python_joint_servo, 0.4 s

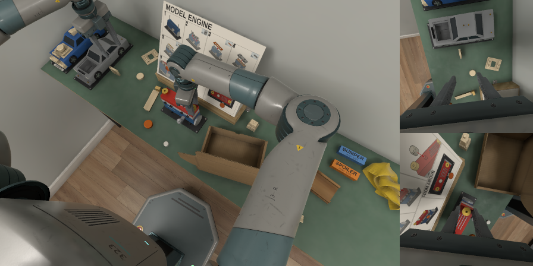R joints 86 5 -97 92 -94 83 163, 551 90 991, 0 0 -100, -97 -24 0, 38. L joints 85 65 -86 88 -92 89 -71, 607 516 1041, 0 0 -100, 100 -8 0, 64. Torso joints 809. Base. Camera 270 -159 1698, 27 23 -94, 50 -86 -7
right.servo_j([1.509, 0.087, -1.687, 1.605, -1.642, 1.452, 2.853])
right.gripper.move(0.038)
left.servo_j([1.487, 1.140, -1.507, 1.541, -1.606, 1.552, -1.246])
left.gripper.move(0.064)
torso.move(0.809)
base.move(0.000, 0.000, 0.000)

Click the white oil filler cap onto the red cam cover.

right.servo_j([1.539, 0.144, -1.669, 1.665, -1.622, 1.467, 2.806])
left.servo_j([1.495, 1.155, -1.500, 1.647, -1.603, 1.569, -1.156])
